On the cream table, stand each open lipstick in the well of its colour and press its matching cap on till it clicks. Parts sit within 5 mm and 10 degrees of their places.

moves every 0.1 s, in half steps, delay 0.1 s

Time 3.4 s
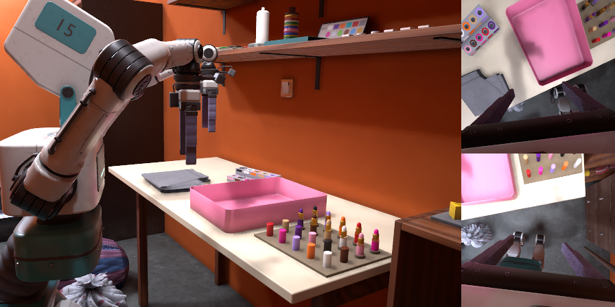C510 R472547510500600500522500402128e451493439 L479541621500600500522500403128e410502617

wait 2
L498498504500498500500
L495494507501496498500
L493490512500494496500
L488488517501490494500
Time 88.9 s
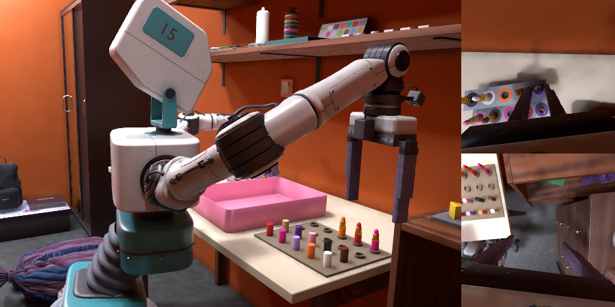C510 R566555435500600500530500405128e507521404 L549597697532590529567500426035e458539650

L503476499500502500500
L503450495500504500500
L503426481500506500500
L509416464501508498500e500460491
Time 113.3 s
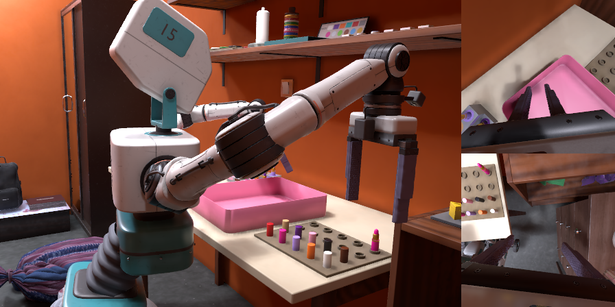C510 R566555435500600500530500405128e507521404 L558579628549587495493499400035e453531649

L539502400499512497500e551482473
L538504402499510497500e553482470
L538502402499510497500e555484466
L538502402499510497500e555488462
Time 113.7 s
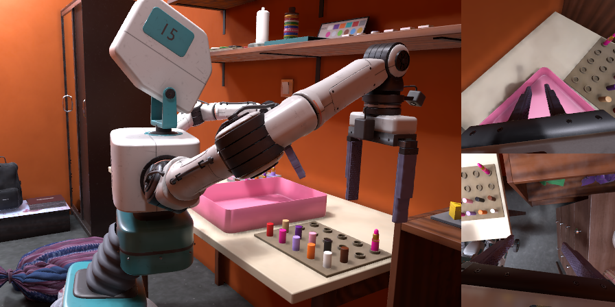C510 R566555435500600500530500405128e507521404 L566580606549587492485499401035e465527643

L539500403497510496500e554490459
L539502403497510496500e554492455
L538502402500510496500e555492450
L538502402500510496500e555494446
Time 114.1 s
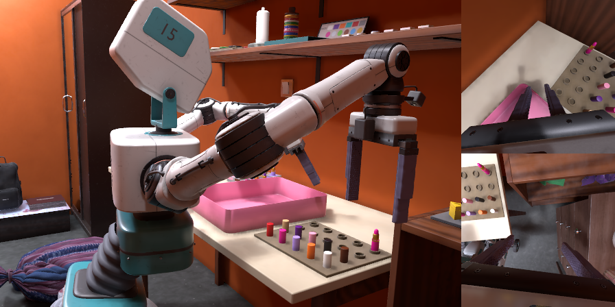C510 R566555435500600500530500405128e507521404 L575580585550586487477498403035e478525634

L538502402499512497500e554498443
L538504402499510497500e552502438
L540504401499510497500e551506432
L539504403500510496500e547508430
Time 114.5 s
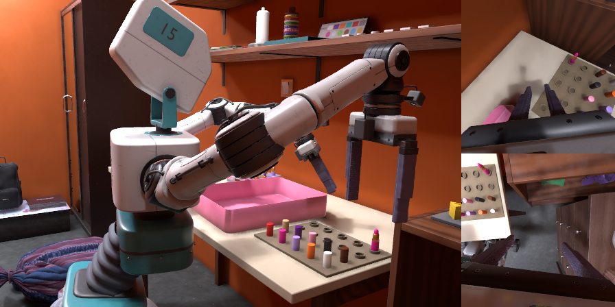C510 R566555435500600500530500405128e507521404 L583581563550585483470499405035e490524621

L538508402498510495500e544510428
L538508402497510496500e540514424
L538512402499510497500e538522418
L538516405500510496500e532524417
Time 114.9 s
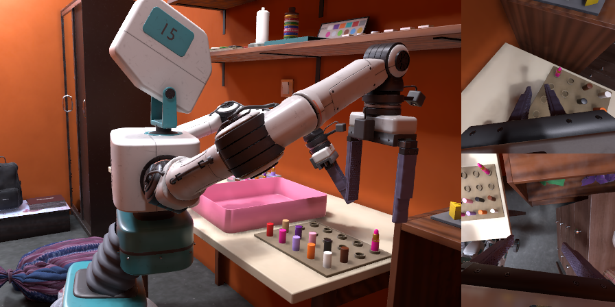C510 R566555435500600500530500405128e507521404 L592583541551584479463499407035e500527604

L537522407500510496500e527530412
L533526420499510497500e522532418
L524530440499508497500
L514524466
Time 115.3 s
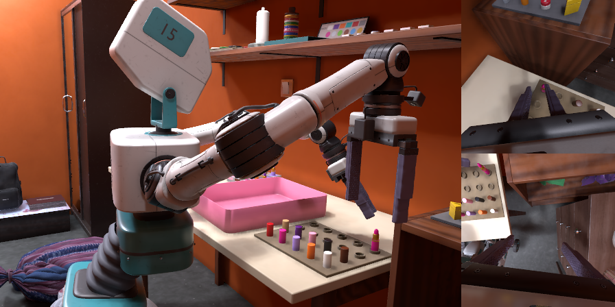C510 R566555435500600500530500405128e507521404 L599588521550583475455500411035e506533584

L507512488
L503502499
hold
hold
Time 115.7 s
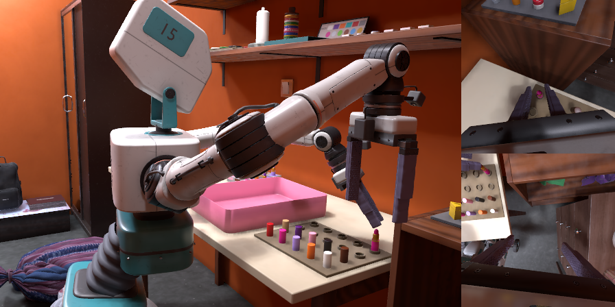C510 R566555435500600500530500405128e507521404 L601591516550582474454500411035e507536580

L502514501
L503530499
L501546498
L498552499
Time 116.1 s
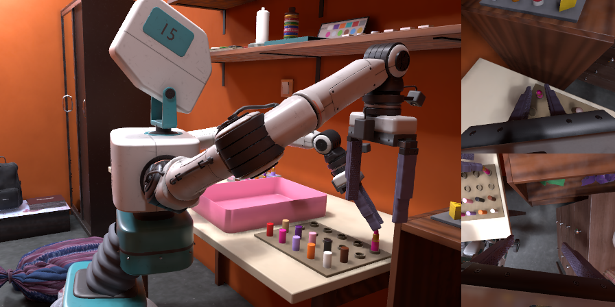C510 R566555435500600500530500405128e507521404 L601594516551582474454500411035e508538580

L499546502
L500536500
L500520500
hold
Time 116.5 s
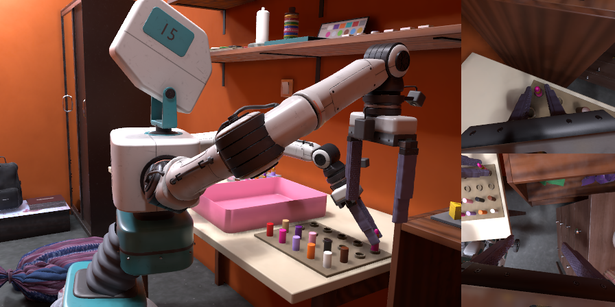C510 R566555435500600500530500405128e507521404 L601604516551582474454500411035e509543581

hold
L502500501500500500465
hold
hold
